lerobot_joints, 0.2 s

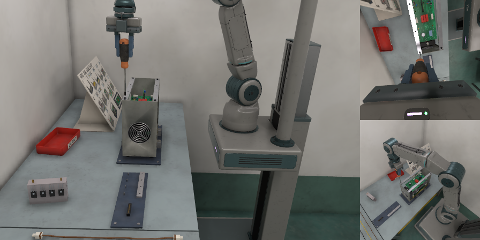R joints -19 13 -7 82 2 85 109, 521 110 417, 0 0 -100, -99 12 0, 31. Torso joints 505. Base. Camera 388 1250 639, -6 -92 -38, -100 4 6
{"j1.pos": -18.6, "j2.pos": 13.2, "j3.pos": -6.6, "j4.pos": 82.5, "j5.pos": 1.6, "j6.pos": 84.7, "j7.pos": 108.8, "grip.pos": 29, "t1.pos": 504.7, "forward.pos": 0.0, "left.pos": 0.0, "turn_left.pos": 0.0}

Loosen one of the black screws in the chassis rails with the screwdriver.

{"j1.pos": -18.5, "j2.pos": 13.3, "j3.pos": -6.6, "j4.pos": 83.2, "j5.pos": 1.6, "j6.pos": 83.9, "j7.pos": 108.6, "grip.pos": 20, "t1.pos": 504.7, "forward.pos": 0.0, "left.pos": 0.0, "turn_left.pos": 0.0}
